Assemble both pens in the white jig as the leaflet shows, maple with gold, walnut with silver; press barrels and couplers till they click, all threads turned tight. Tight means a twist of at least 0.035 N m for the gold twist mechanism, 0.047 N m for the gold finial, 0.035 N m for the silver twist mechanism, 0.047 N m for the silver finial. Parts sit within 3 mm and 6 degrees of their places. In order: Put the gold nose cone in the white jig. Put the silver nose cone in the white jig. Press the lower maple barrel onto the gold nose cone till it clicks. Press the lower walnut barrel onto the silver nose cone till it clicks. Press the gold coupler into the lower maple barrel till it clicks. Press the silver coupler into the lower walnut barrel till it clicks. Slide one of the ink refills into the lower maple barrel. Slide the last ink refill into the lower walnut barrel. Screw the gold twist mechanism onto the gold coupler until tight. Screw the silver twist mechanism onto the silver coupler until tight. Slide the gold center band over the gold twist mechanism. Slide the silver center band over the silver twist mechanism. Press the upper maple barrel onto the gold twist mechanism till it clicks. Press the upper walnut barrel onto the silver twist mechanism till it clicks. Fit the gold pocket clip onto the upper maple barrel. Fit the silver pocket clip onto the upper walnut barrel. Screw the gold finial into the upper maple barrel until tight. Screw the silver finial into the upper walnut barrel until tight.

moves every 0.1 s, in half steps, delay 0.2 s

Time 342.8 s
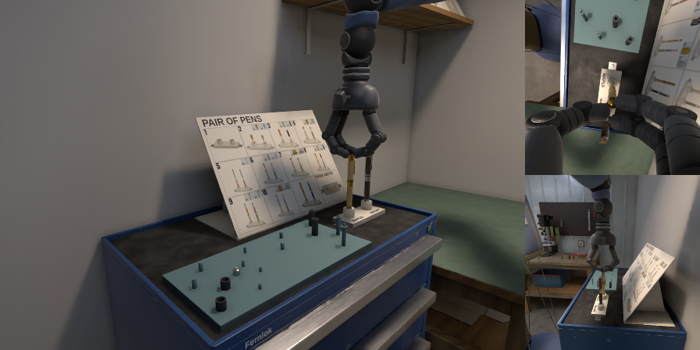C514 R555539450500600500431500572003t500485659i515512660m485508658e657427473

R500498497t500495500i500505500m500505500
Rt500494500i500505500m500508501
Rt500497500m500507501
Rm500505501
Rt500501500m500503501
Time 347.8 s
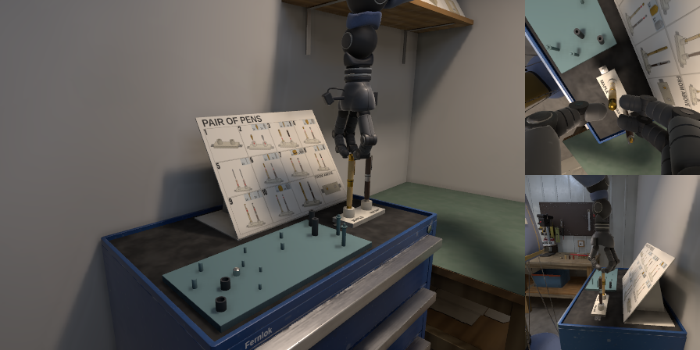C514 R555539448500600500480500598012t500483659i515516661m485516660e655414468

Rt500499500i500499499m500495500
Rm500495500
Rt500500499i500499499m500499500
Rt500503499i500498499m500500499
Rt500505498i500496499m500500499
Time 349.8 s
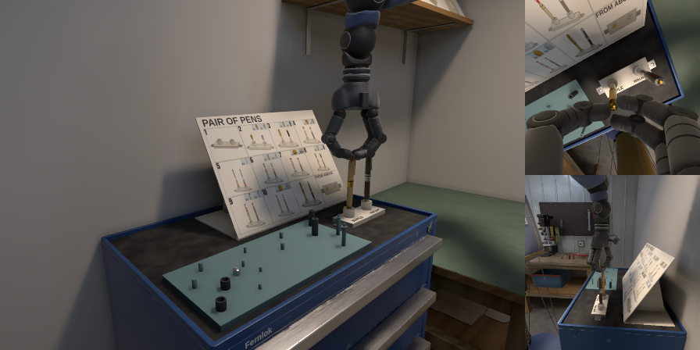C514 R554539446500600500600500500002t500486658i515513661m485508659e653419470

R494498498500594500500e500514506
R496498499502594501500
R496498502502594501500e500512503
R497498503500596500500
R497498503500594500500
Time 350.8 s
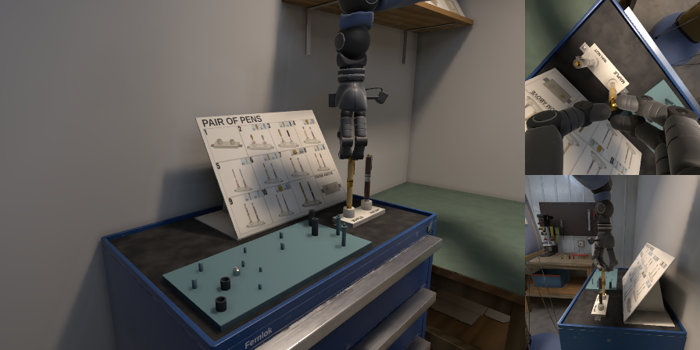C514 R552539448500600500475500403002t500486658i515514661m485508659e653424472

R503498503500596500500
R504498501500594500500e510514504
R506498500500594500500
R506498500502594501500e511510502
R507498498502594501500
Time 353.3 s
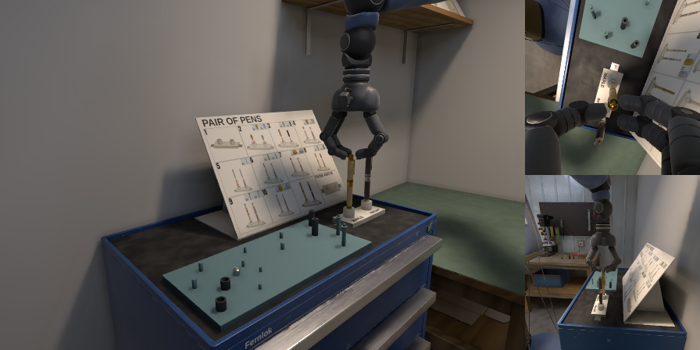C514 R554540450500600500415500552015t500481658i515518661m485518660e657426472

R494496498500406500500e494494498
R494496498500408500500
R494496495500408500500e494492498
R494498492500406500500e490490496
R494496492501406498500e493492499
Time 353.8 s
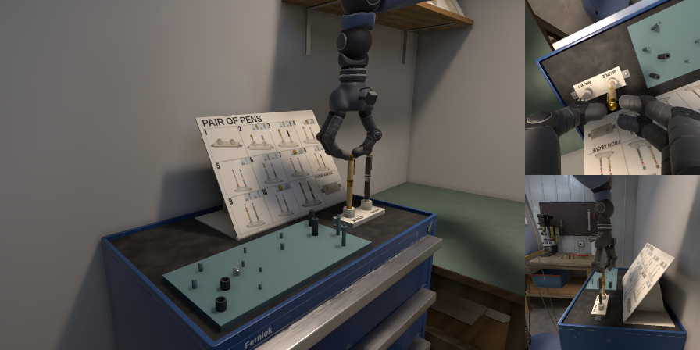C514 R553540450500600500410500457015t500481658i515518661m485518660e654422471

R497496492501408498500e496494499
R498496490500406500500e498494499
R498496490500406500500e501492498
R501498490500406500500e497494497
R501498490500406500500e497496497
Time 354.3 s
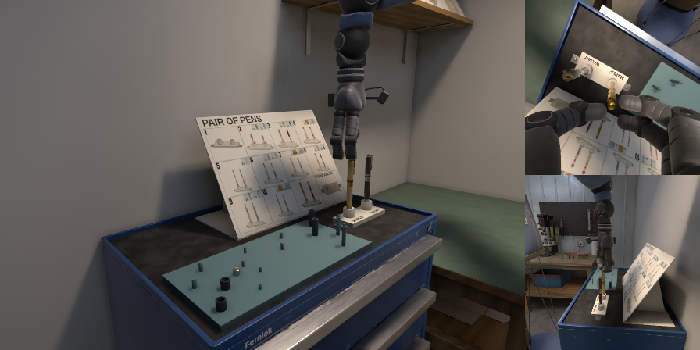C514 R551539448500600500478500402015t500481658i515518661m485518660e652419470

R501496490500406500500e500494497
R502496491500406500500e500494497
R504496490500406500500e504494498
R505496491500406500500e504494498
R507498492502406501500e505494497
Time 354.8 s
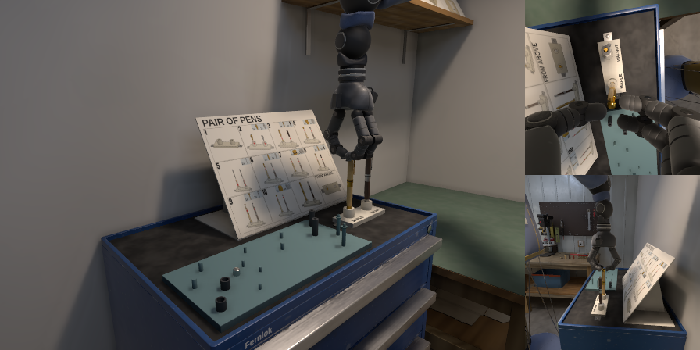C514 R552539446500600500564500423015t500481658i515518661m485518660e651416469

R505498494500406500500e507494498
R507496495500408500500e507496498
R507496495500406500500e507496498
R508498497500408500500e507496498
R507498498500410500500e507496498
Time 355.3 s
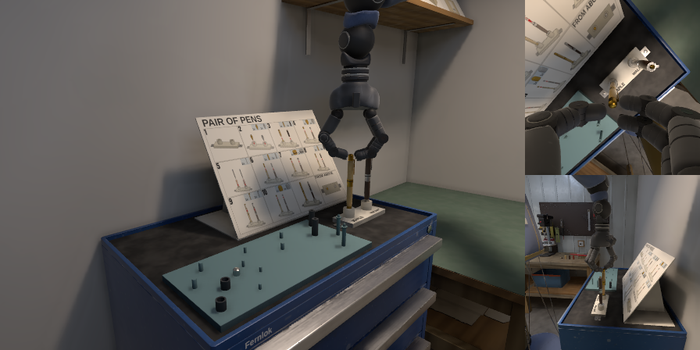C514 R554539446500600500600500504015t500481658i515518661m485518660e652413468

R506496500500410500500
R506496500500410500500
R506496502500410500500e505494497
R506496502501410498500
R502496501502410501500e501494496
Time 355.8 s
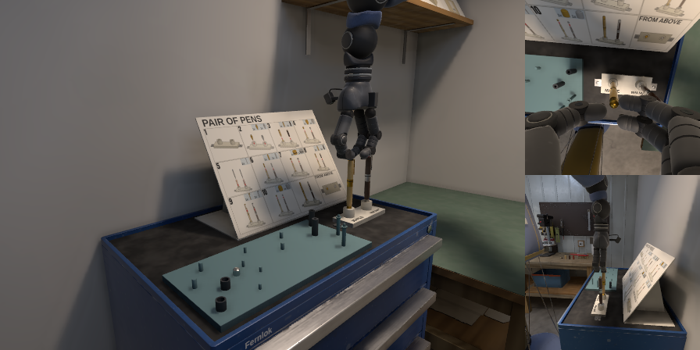C514 R555539447500600500561500579015t500481658i515518661m485518660e653410467

R500498503500412500500
R500496503500420500500e511522509
R502496501500432500500e519556521
R502498501500458500500e514550517
hold
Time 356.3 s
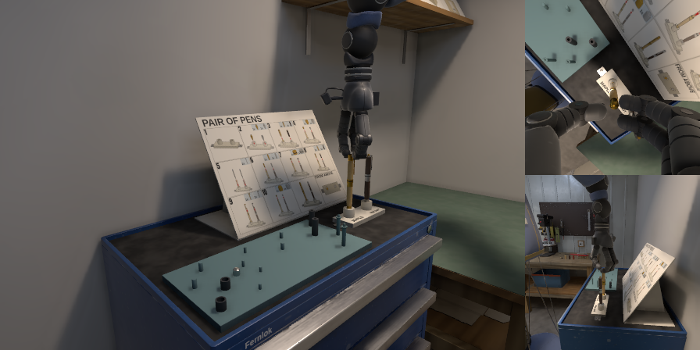C514 R555539448500600500492500600015t500481658i515518661m485518660e654411467

hold
hold
hold
R500498497
R497498500t500504500i500495499m500496500
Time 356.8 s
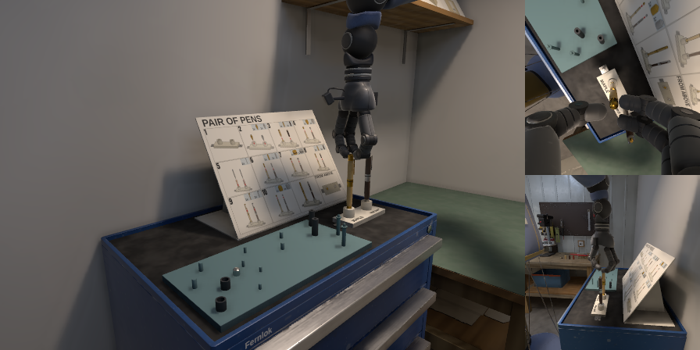C514 R555539448500600500480500598015t500481658i515518661m485518660e655416469

Rt500505500m500495500
Ri500495499
Rt500504500i500495500m500495500
Rt500499500m500495500
Rt500498500i500501500m500495500
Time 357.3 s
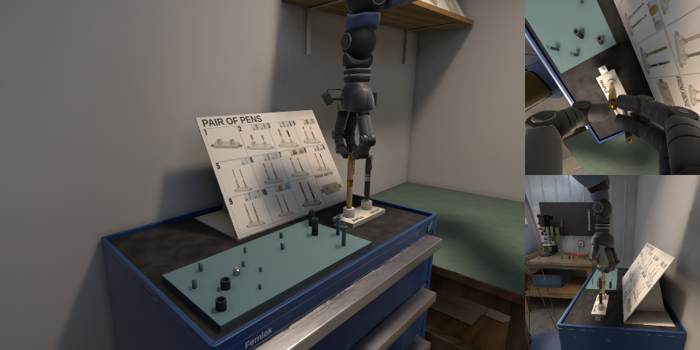C514 R555539449500600500480500598006t500485658i515513660m485513660e655416469

Rm500495500
Rt500503499i500499499m500500499
Rt500505499i500496499m500500499
Rt500505498
R501496496500504500500i500495499
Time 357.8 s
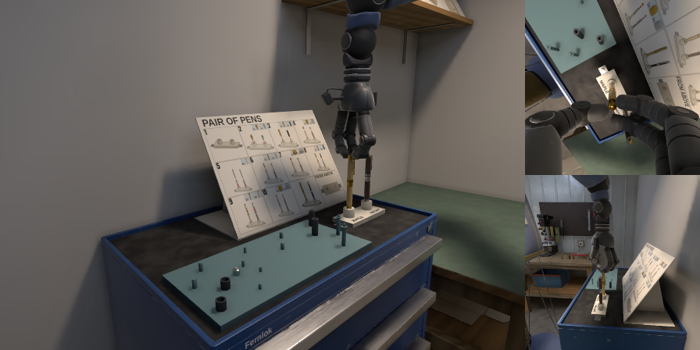C514 R555539449500600500480500598003t500485658i515513660m485508659e655416469

R501498496500526500500i500495498m500499500
R501498493500552500500
R499498492500572500500
R501498490500584500500e500510503
R501498490500588500500e499506502
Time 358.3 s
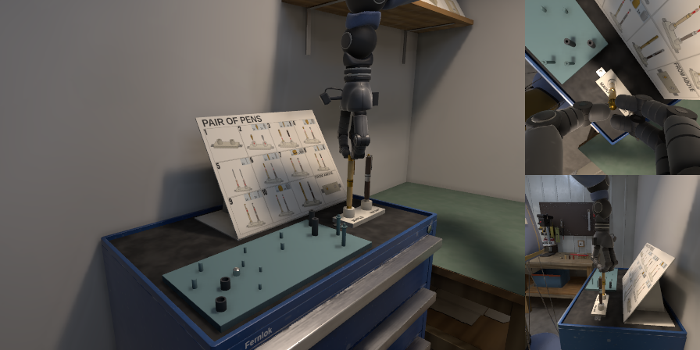C514 R555539448500600500517500599002t500486658i515513661m485508659e656418470

R498498490500590500500e497512503
R498498490500592500500e497514503
R497498492500590500500e499514504
R497498492500590500500e499514504
R495498493500590500500e499514504
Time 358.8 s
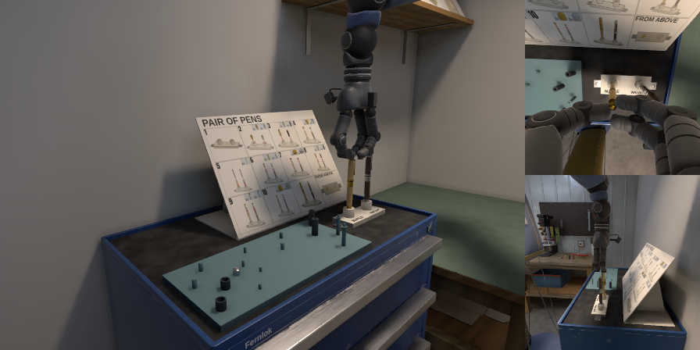C514 R555539447500600500581500558002t500486658i515513660m485508659e655419470

R494498495500592500500e499514504
R494498495502594501500e499512504
R494498498502594501500e499512504
R496498499500594500500
R494498500500594500500
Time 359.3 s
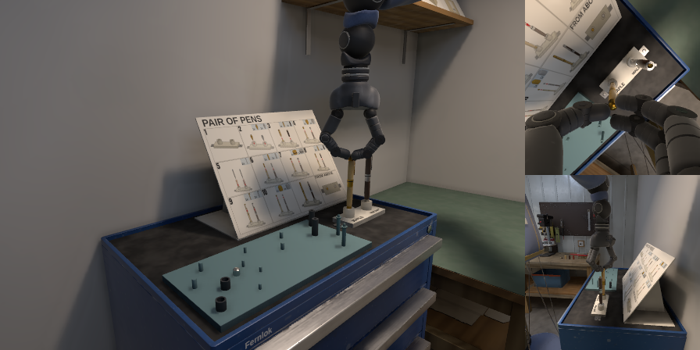C514 R553539446500600500593500464002t500486658i515513660m485508659e653422471

R496498502500594500500e505512504
R496498502500592500500
R496498502502594501500e505512504
R497498503502594501500
R500498503500592500500e507512504
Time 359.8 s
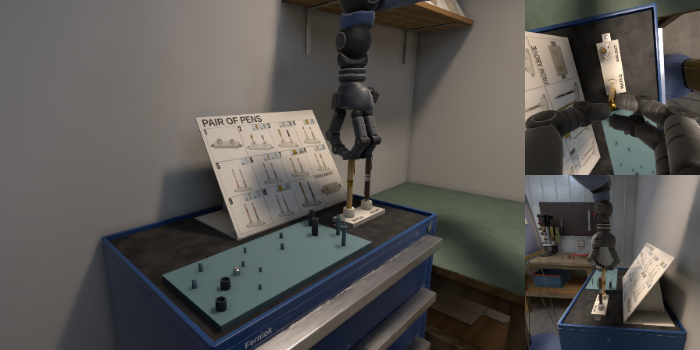C514 R552539447500600500529500404002t500486658i515513660m485508659e653424472

R502498501500594500500
R502498501500594500500e512514505
R503498503502594501500
R503498503502594501500e510512504
R504498501500594500500
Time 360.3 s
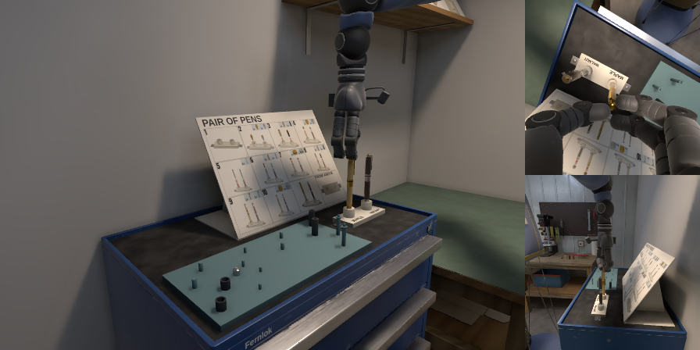C514 R552539449500600500443500418002t500486658i515513660m485508659e654427473

R506498500500594500500e513512503
R506498500500594500500
R507498498500594500500e511512502
R507498498502594501500
R507498495502594501500
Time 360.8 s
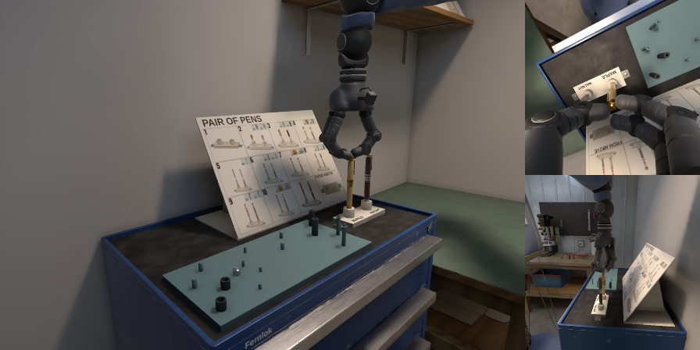C514 R553539450500600500400500495002t500486658i515513660m485508659e656429473

R507498495500592500500e507504501
R505498494500582500500e504480495
R504498493500566500500t500503499e504480495
R502498494500540500500t500501500i500498499e504496498
Rt500499500i500501500m500501500
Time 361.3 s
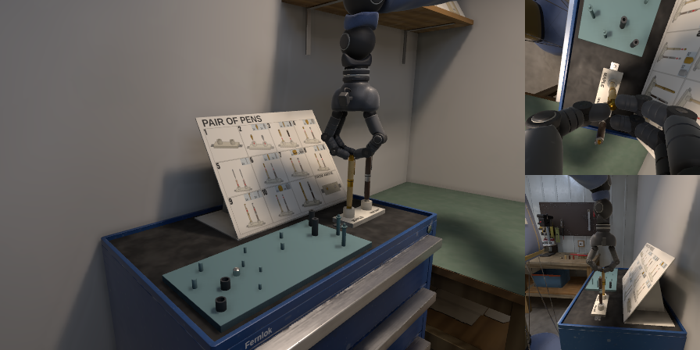C514 R555539449500600500423500564002t500486658i515513660m485508659e657429473

Rt500498500i500502500m500502500
R500496497t500496500i500504500m500504500
Rt500495500i500505500m500505500
Rm500508501
Rt500498500m500507501
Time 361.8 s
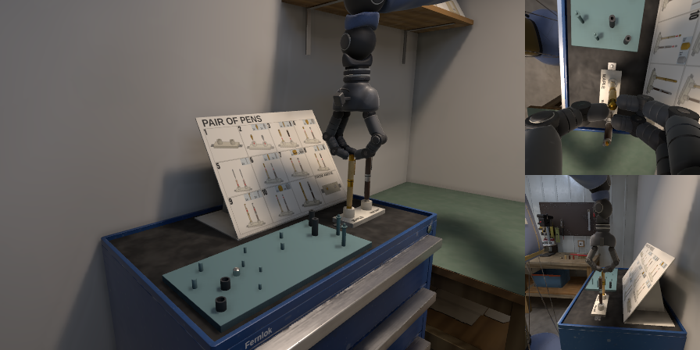C514 R555540449500600500431500573009t500482659i515516660m485511659e657427473

hold
hold
R500498497500498500500
R498498499500478500500
R497498497500452500500
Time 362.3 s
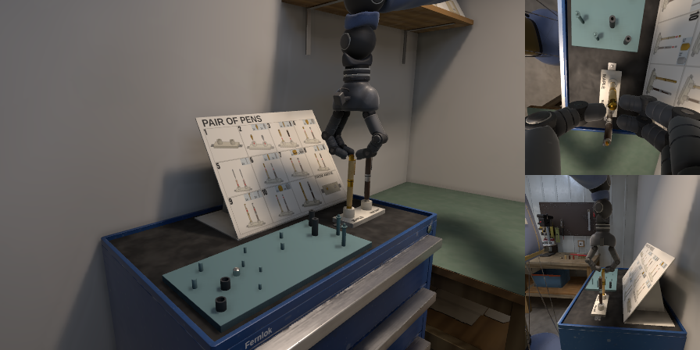C514 R555539449500600500431500572016t500480658i515518660m485518660e657427473

R496496499500430500500e498496499
R496496499500416500500
R494496498500410500500e496494499
R494498498501408498500
R494498498501408498500e497494500
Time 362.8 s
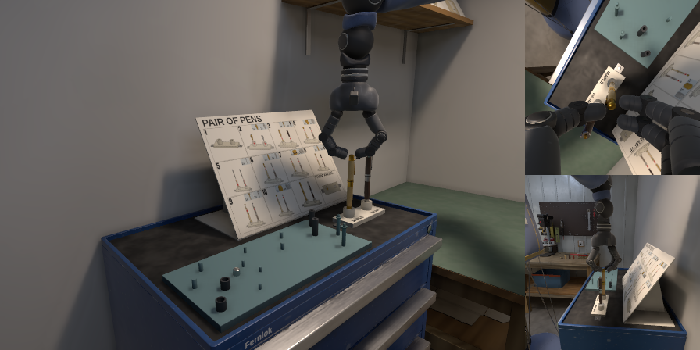C514 R554539450500600500401500513016t500480659i515518660m485518660e656426472

R494498495500406500500
R495496493500406500500e497492497
R497496492500404500500e495488496
R497496492500404500500e497490497
R495496490500404500500e496494499
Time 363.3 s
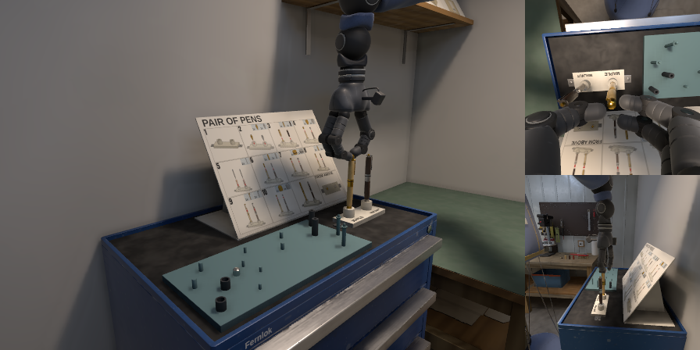C514 R552540449500600500429500430016t500480659i515518660m485518660e653423471

R498498490500406500500e496496499
R501498490500404500500e497494497
R501496490500402500500e500494497
R501496490502404501500e503492497
R504496490502406501500
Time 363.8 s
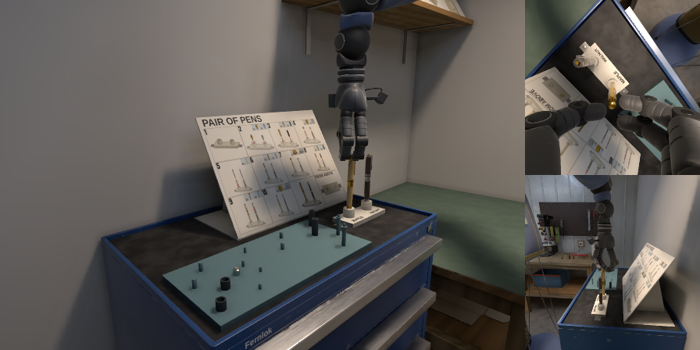C514 R551539448500600500514500401016t500480659i515518660m485518660e652419471

R504496490501406498500
R504498493501404498500e501496498
R504498493500404500500e505492497
R507496492500406500500e507496498
R508496494500410500500e507496498
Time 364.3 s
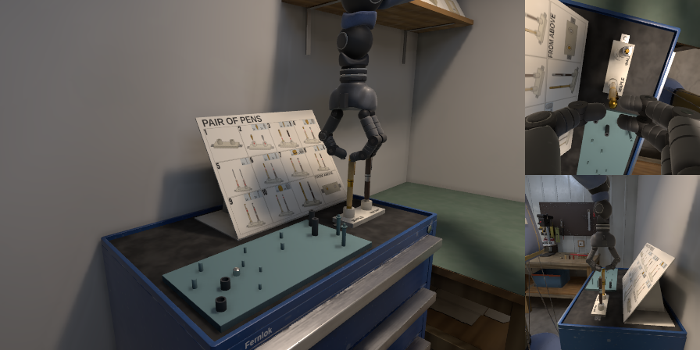C514 R552540446500600500588500452016t500480659i515518660m485518660e652417470

R508496497500408500500e505496497
R507496498500410500500e507496498
R507498498500408500500
R506498500500408500500
R506496500501408498500e505494497
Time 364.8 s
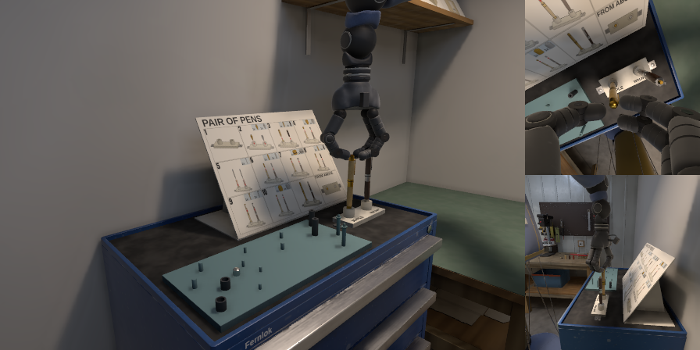C514 R554539446500600500593500537016t500480659i515518660m485518660e653414469

R504496501501410498500
R504496501500412500500
R503496503500422500500e515520507
R502498501500438500500
R500498500500464500500
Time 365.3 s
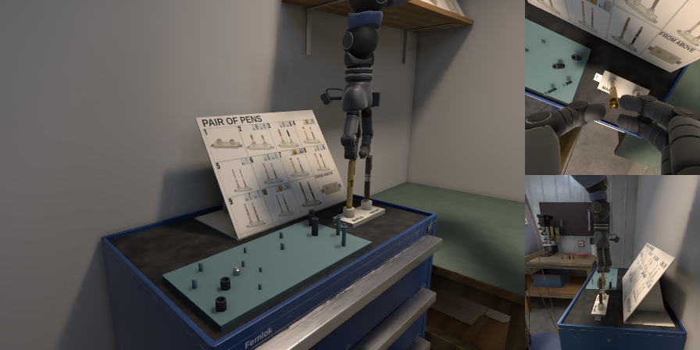C514 R556539447500600500540500592016t500480659i515518660m485518660e654413468

R500498497500488500500
hold
R501496496
hold
hold
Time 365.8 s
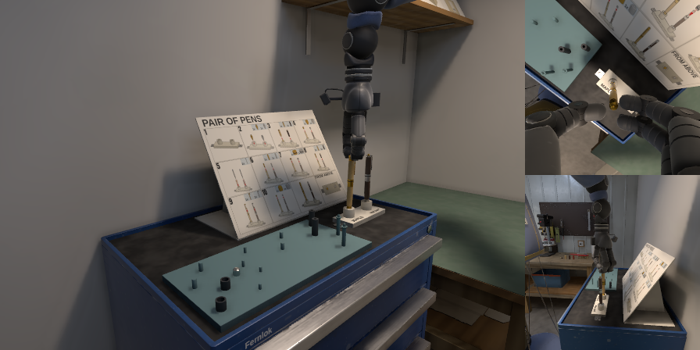C514 R555539447500600500518500598016t500480659i515518660m485518660e655415469

hold
Rt500505500i500495500m500496500
Rt500506500m500495500
Ri500495500
Rt500504500i500494500m500495500
Rt500503500i500494500m500495500
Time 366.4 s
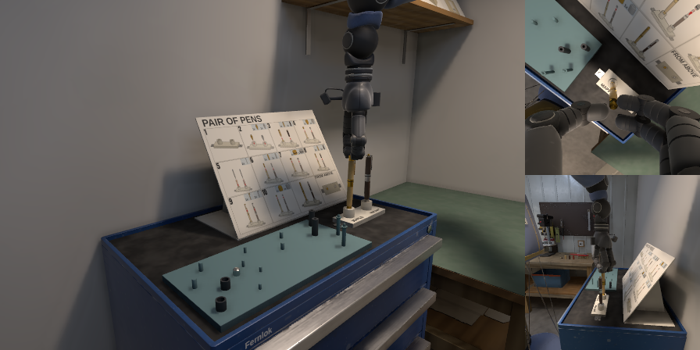C514 R556539448500600500518500598007t500485659i515514661m485514660e655415469

Rt500498500i500499499m500495500
Rt500500499i500498499m500500499
Rt500505496i500494496m500497498
Rt500511494i500491495m500494496
Rt500509495i500492496m500495497
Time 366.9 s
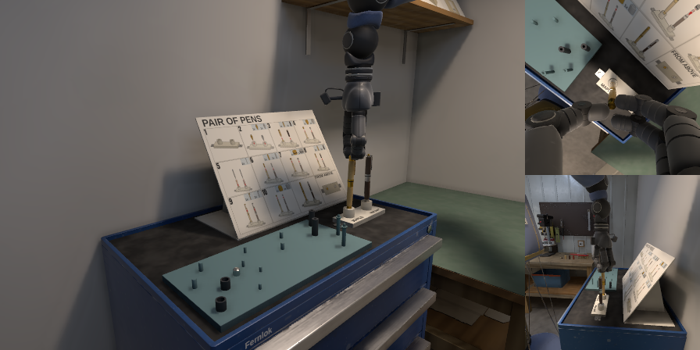C514 R556539448500600500518500598004t500485658i515512661m485509659e655415469

hold
R501498496i500490496m500499500
Rt500508495i500490495
hold
Rt500509495i500489495m500499500
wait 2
R500498497500516500500t500511493i500487493m500497498
R500500494500534500500t500512492i500485492
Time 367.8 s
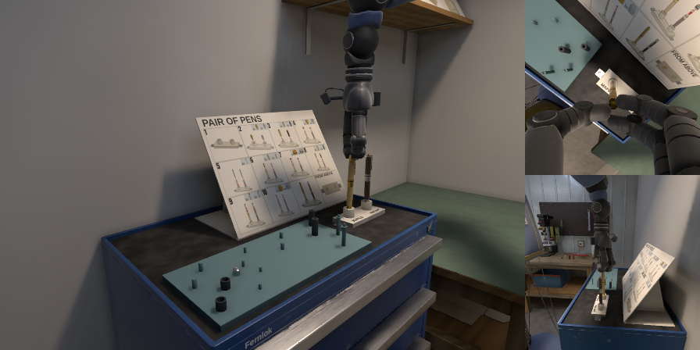C514 R556539447500600500518500598000t500487659i515513661m485504657e655415469

R498500493500548500500t500514492i500484492m500496498
R497498492500562500500t500514491
R497500492500568500500i500483491m500497499
R497500492500568500500e497508503
R497500492500568500500e497506503
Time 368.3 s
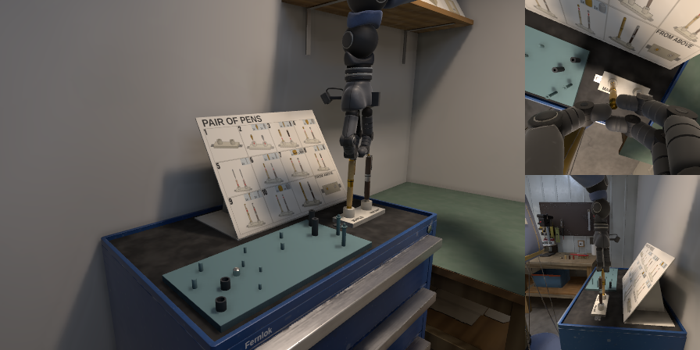C514 R555539447500600500562500579000t500487659i515514662m485501656e655417470

R495500493500568500500e499510504
R495500493500566500500e499512504
R497500495500566500500e499512504
R495500496500568500500
R494500495499568502500
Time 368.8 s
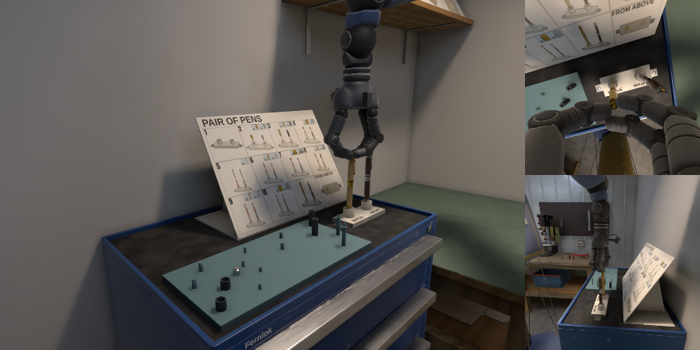C514 R554539446500600501597500525000t500487659i515514662m485501656e653418470

R494500495499566502500e500512503
R496500499500566500500e500508503
R496500499500566500500
R496500499500568500500
R496500499500568500500e502510504
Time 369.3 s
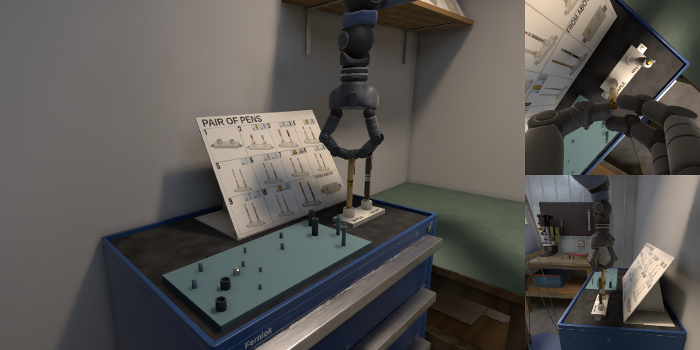C514 R552539446500600500593500462000t500487659i515514662m485501656e652420471

R497500500502568501500
R496500502502568501500
R497500500499566502500e506512502
R499500502499566502500
R500500503500568500500
